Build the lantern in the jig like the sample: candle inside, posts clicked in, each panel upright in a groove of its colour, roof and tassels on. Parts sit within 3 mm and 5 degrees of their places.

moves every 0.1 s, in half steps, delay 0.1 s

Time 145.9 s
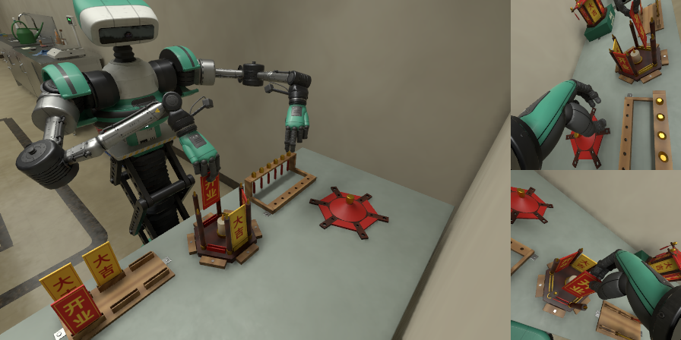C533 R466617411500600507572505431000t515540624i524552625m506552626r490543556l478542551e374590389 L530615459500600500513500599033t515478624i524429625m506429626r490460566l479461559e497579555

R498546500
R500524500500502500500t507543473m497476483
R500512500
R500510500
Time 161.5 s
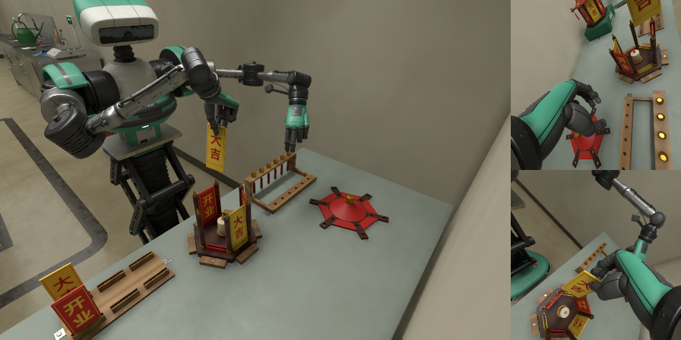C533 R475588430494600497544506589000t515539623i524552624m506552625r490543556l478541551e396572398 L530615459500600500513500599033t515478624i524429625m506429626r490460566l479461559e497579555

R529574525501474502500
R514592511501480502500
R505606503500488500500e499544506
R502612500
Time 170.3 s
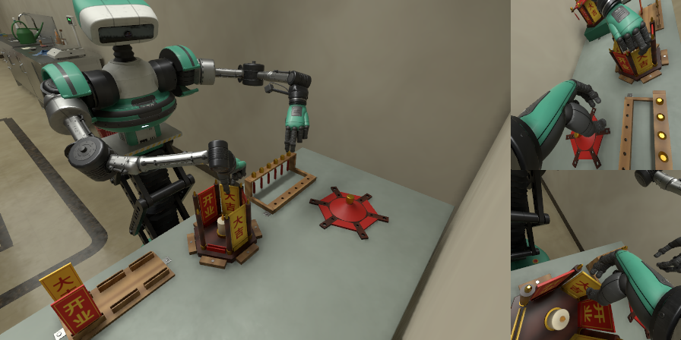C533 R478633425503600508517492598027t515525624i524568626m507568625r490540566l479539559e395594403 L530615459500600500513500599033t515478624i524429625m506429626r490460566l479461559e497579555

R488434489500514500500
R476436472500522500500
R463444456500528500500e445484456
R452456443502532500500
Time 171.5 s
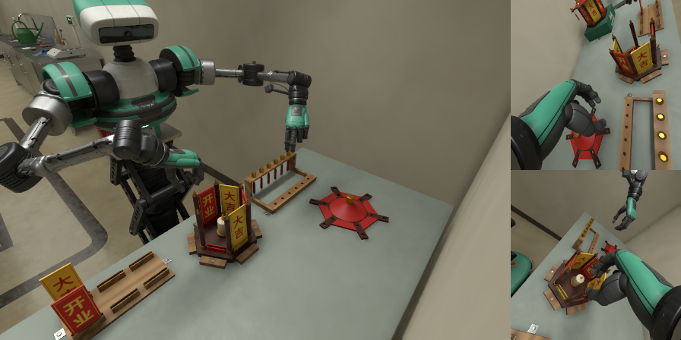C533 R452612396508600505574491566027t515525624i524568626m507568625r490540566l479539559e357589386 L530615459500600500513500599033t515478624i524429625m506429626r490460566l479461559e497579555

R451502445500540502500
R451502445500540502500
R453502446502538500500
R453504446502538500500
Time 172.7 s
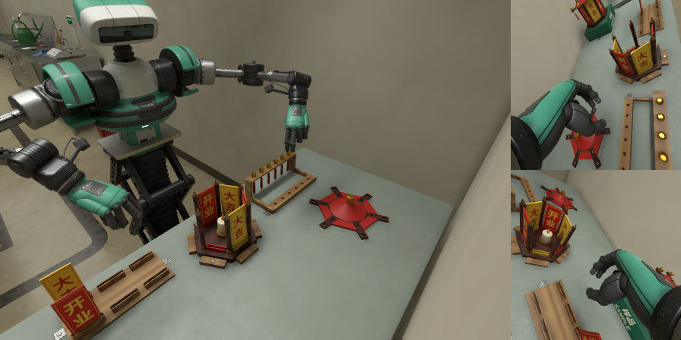C533 R422615362509600498599491487027t515525624i524568626m507568625r490540566l479539559e317578392 L530615459500600500513500599033t515478624i524429625m506429626r490460566l479461559e497579555

R448518441500540500500
R446522440500540500500
R445526438501540502500
R443532435500540502500
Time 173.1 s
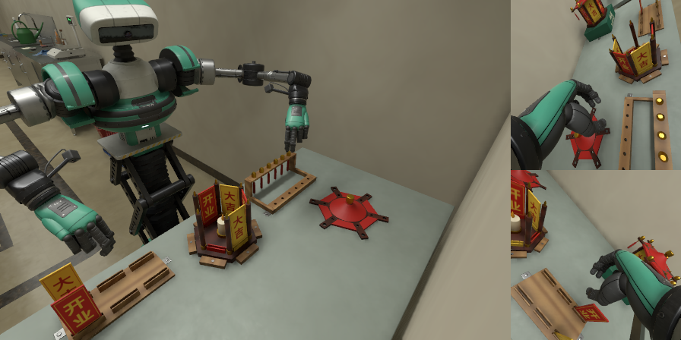C533 R411619349509600496591491459027t515525624i524568626m507568625r490540566l479539559e310573396 L530615459500600500513500599033t515478624i524429625m506429626r490460566l479461559e497579555

R444538433500538502500
R448548441500534500500
R458558453500530500500
R476562472500520500500
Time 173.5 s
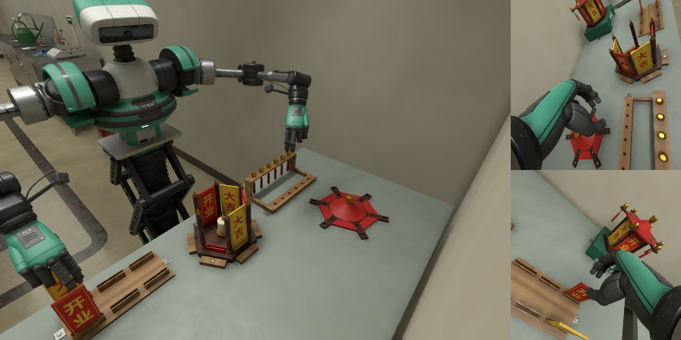C533 R400628337507600495577491437027t515525624i524568626m507568625r490540566l479539559e307571398 L530615459500600500513500599033t515478624i524429625m506429626r490460566l479461559e497579555

R491558488500510502500
R499544498
R500528500498502500500
R500514502
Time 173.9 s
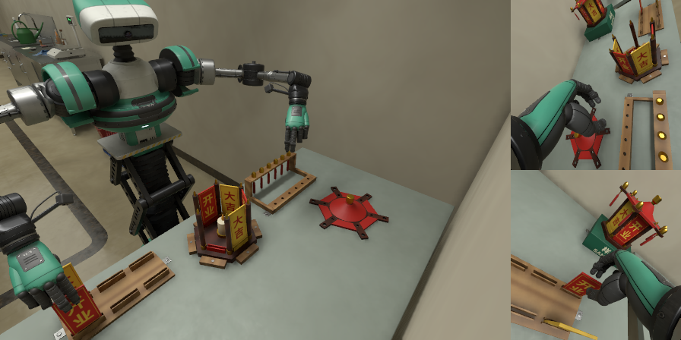C533 R398638334506600494573491432027t515525624i524568626m507568625r490540566l479539559e308573397 L530615459500600500513500599033t515478624i524429625m506429626r490460566l479461559e497579555

hold
hold
R500500500
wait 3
R500500500
hold
hold
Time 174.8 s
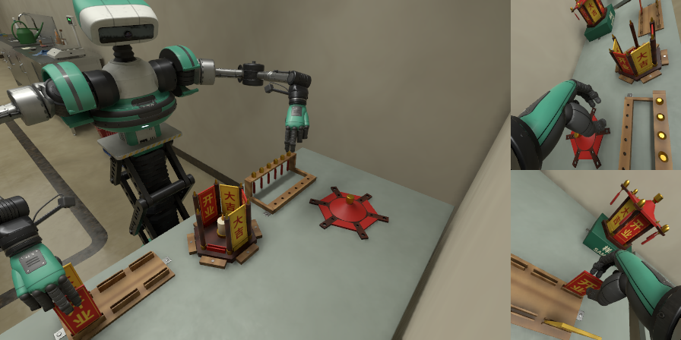C533 R398640334507600494573491432027t515525624i524568626m507568625r490540566l479539559e308574397 L530615459500600500513500599033t515478624i524429625m506429626r490460566l479461559e497579555

Rt500505500i500494500m500496500
hold
Rt500505500i500494500m500496500
Rt500505500i500494500m500495500
Rt500504500i500494500
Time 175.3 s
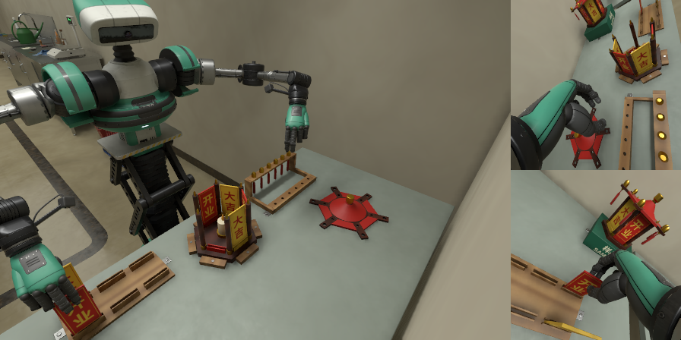C533 R398640334507600494573491432017t515530624i524562626m507564625r490540566l479539559e308574397 L530615459500600500513500599033t515478624i524429625m506429626r490460566l479461559e497579555

Rt500504500i500494500m500495500
Rt500505500i500493499m500495500
Rt500505500i500494499m500495500
Rt500505500i500495500m500495500
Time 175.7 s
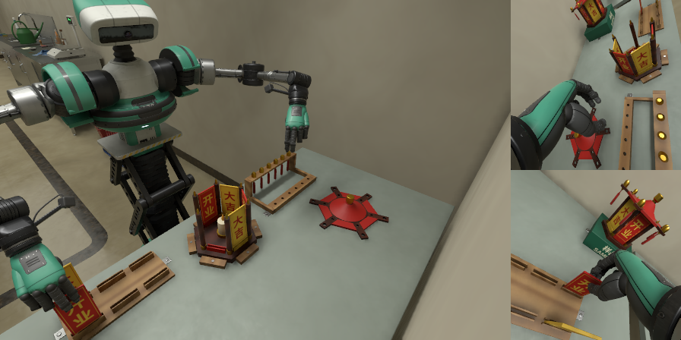C533 R398640334507600494573491432005t515536625i524554625m507558625r490540566l479539559e308574397 L530615459500600500513500599033t515478624i524429625m506429626r490460566l479461559e497579555

Rt499500500i499500500m500495500
Rm500495500
Rt502519493i497490496m499493496r500500499l500500499
Rt505537481i496482492m498487491r500500497l500500497
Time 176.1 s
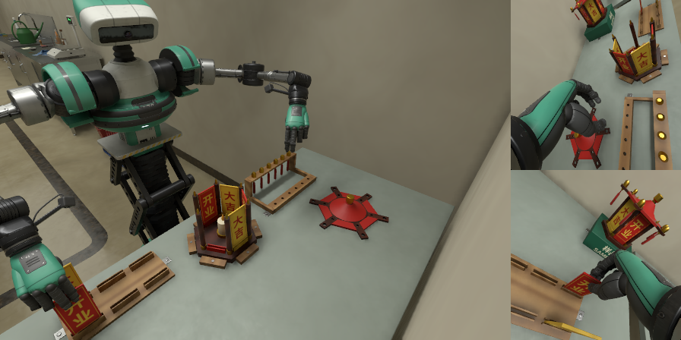C533 R398640334507600494573491432002t515536625i523553625m507552626r490540566l479539559e308574397 L530615459500600500513500599033t515478624i524429625m506429626r490460566l479461559e497579555

Rt508547469i494476487m498481486
R500490500t507545471r500500497l501501497
R500474500i495474486r500500497l501501498
R501456502500498500500m498480487l501501498
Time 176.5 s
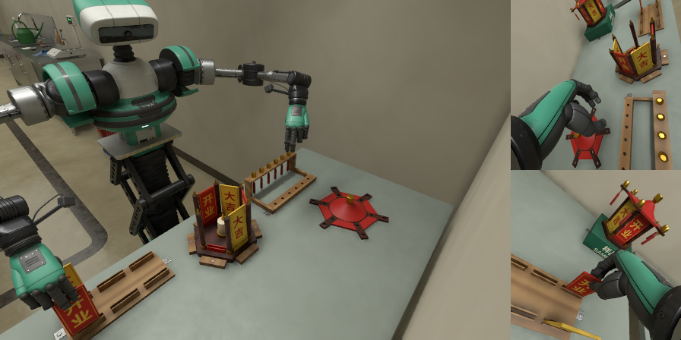C533 R398639334507600494573491432000t515540624i523552626m506553624r490540563l479540556e308573397 L530615459500600500513500599033t515478624i524429625m506429626r490460566l479461559e497579555

R505446505500492502500i493475486r500500497l500500498
R515436514501484502500
R530426528501472502500r500501497l500500498
R544424539501464502500
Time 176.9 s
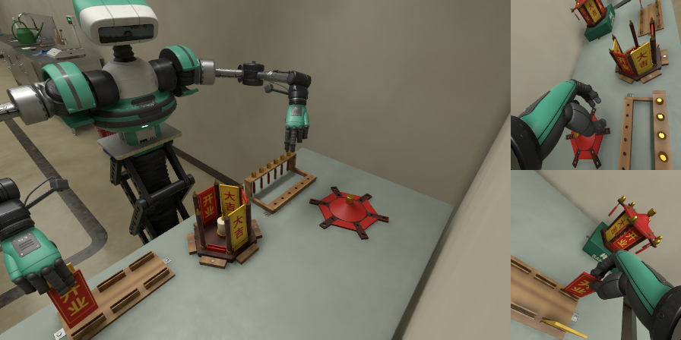C533 R400627336506600495578492438000t515540624i524551625m507553624r490540560l479540554e307571398 L530615459500600500513500599033t515478624i524429625m506429626r490460566l479461559e497579555

R551428545499460504500
R553436545499460504500t508544471r500501498l500501499
R551444545501460504500e536516478
R551448545501460502500
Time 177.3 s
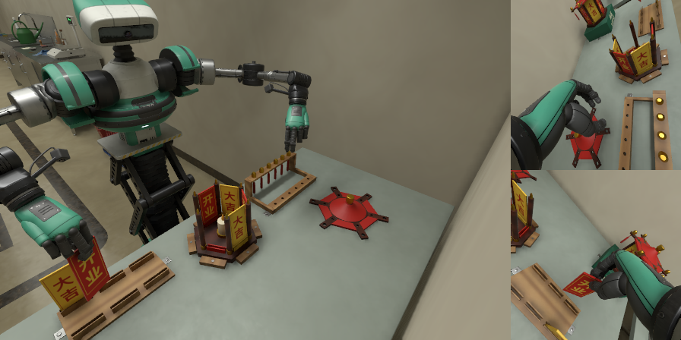C533 R410613345504600495592494462000t515540624i524551625m507553624r490542557l479541552e312574395 L530615459500600500513500599033t515478624i524429625m506429626r490460566l479461559e497579555

R551452545501458502500r499501499l500501499
R549458544501458504500
R548458542499460504500
R548460542499460504500
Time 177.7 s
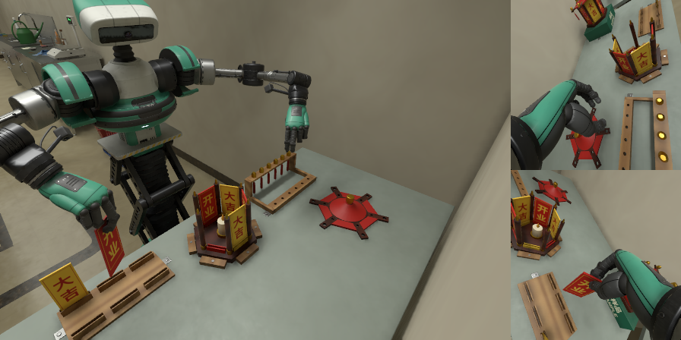C533 R421604354502600497599497490000t515540624i524551625m507553624r490542556l478542551e322577390 L530615459500600500513500599033t515478624i524429625m506429626r490460566l479461559e497579555

R548462542501460502500
R549464544501460502500
R549466544499460504500
R549468544499460504500
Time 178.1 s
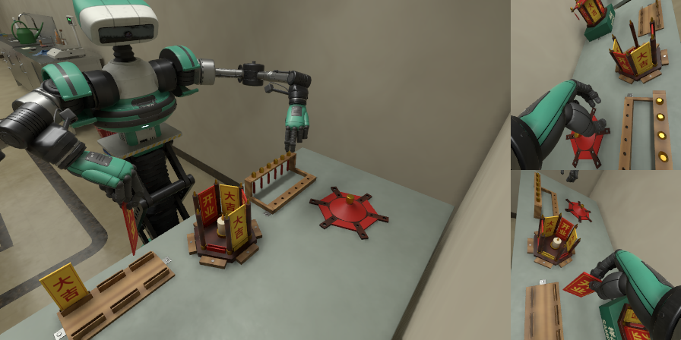C533 R431596363501600498598500519000t515540624i524551625m507553624r490543556l478542551e335580385 L530615459500600500513500599033t515478624i524429625m506429626r490460566l479461559e497579555

R549470544501460504500
R549472544501460504500
R551474545499460504500
R553476547499460504500t509544472i492475485
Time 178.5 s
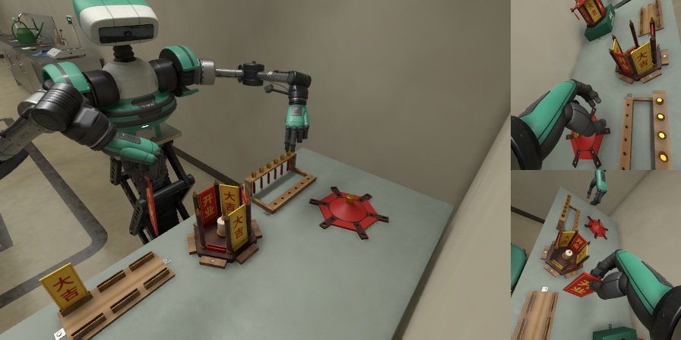C533 R441590371498600498589503546000t515540624i524551625m507553624r490543556l478542551e352579383 L530615459500600500513500599033t515478624i524429625m506429626r490460566l479461559e497579555

R553478547499460504500
R554480550499460504500e577474514
R556484552500460502500
R559490555501460502500
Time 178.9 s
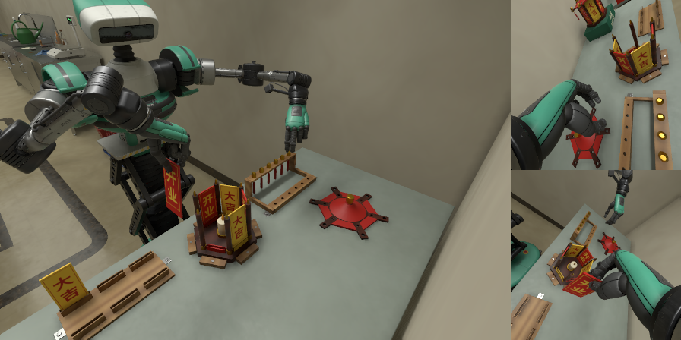C533 R453586381496600497571505570000t515539624i524551625m507553624r490543556l478542551e369575385 L530615459500600500513500599033t515478624i524429625m506429626r490460566l479461559e497579555

R561498555501460504500
R561508555499462504500
R559522553500464502500
R551540547500466502500
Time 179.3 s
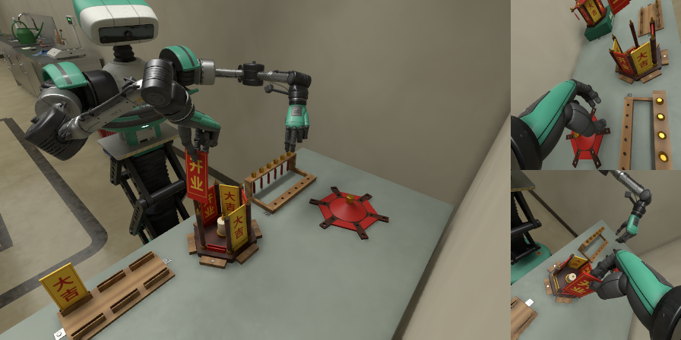C533 R466587392494600496548506587000t515539624i524551625m507553624r490543556l478542551e387571392 L530615459500600500513500599033t515478624i524429625m506429626r490460566l479461559e497579555

R539558536500468502500
R526576522500474502500
R512594511500480502500
R503606503500488500500e501544502
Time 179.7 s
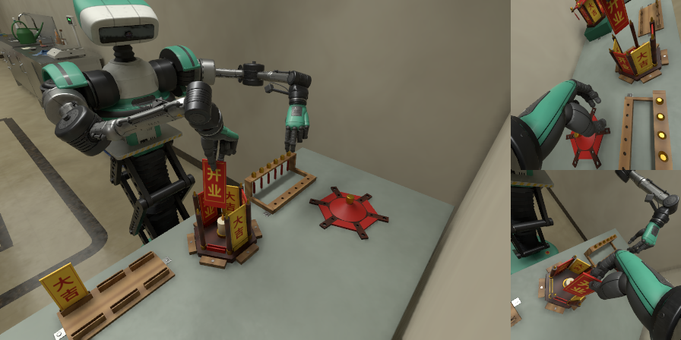C533 R473600399493600494529507595000t515539624i524551625m507553624r490543556l478542551e398572399 L530615459500600500513500599033t515478624i524429625m506429626r490460566l479461559e497579555

R502612500e492548498
R500600500e488544497
R500582500i492474485
R500554500
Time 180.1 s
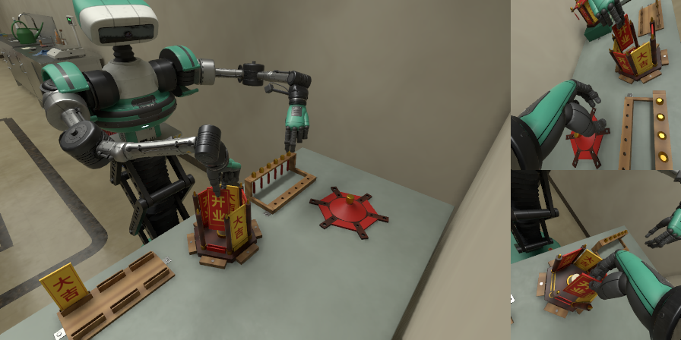C533 R474622399493600494525507597000t515539624i524551625m507553624r490543556l478542551e397582400 L530616459500600500513500599033t515478624i524429625m506429626r490460566l479461559e497579555

R500530500
R500514502
R498510500
R498506500
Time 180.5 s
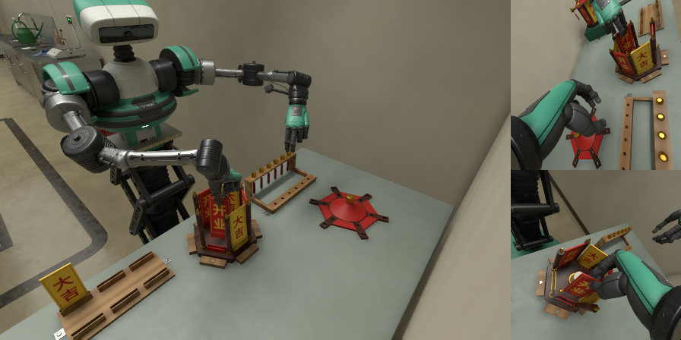C533 R474629399493600494525508597000t515540624i524551625m507553624r490543556l478542551e397586400 L530615459500600500513500599033t515478624i524429625m506429626r490460566l479461559e497579555

R500502500
hold
hold
hold
Rt509544472i492473484m498481488
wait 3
R495500485501506506500
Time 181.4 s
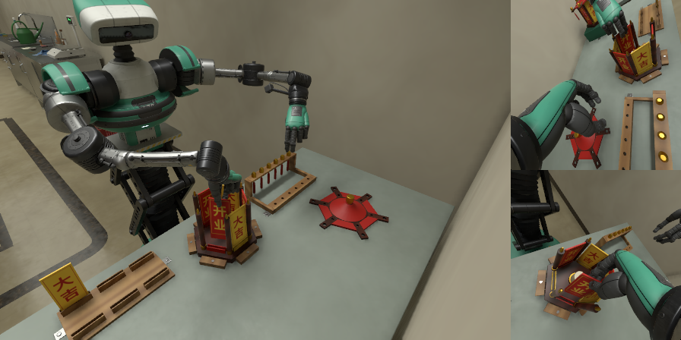C533 R474630399493600494525508597000t515540624i524551625m506553624r490543556l478542551e396586401 L530615459500600500513500599033t515478624i524429625m506429626r490460566l479461559e497579555

R494504472502510511500
R496508474502510509500
R497512485501506506500
R497510493
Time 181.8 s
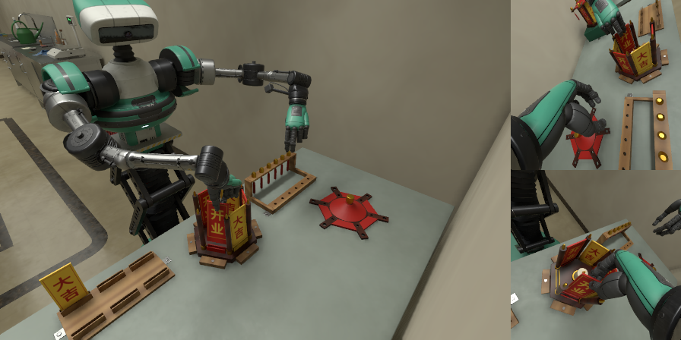C533 R473631395488599496530508595000t515540624i524551625m506553624r490543556l478542551e399585402 L530615459500600500513500599033t515478624i524429625m506429626r490460566l479461559e497579555

hold
hold
Ri492472483
hold
R500504500500502500500
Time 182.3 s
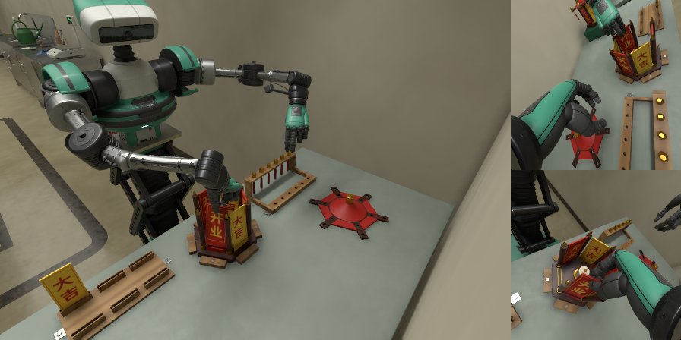C533 R472632394487599496531508595000t515540624i524551625m506553624r490543556l478542551e399585402 L530615459500600500513500599033t515478624i524429625m506429626r490460566l479461559e497579555

R500506500
R500506500
R500504500
R502504500
